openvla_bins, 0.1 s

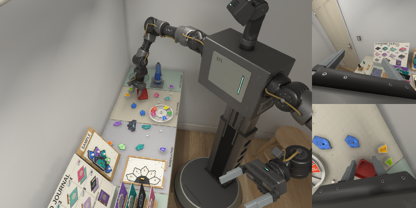R -147 -82 1706, -20 66 72, -79 -54 28, 47. L 220 243 631, -92 36 -16, -27 -27 92, 110. Base. Camera 1199, 0 -73 -69

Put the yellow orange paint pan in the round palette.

114 123 137 125 134 119 109 128 128 128 128 128 128 255 128 128 128
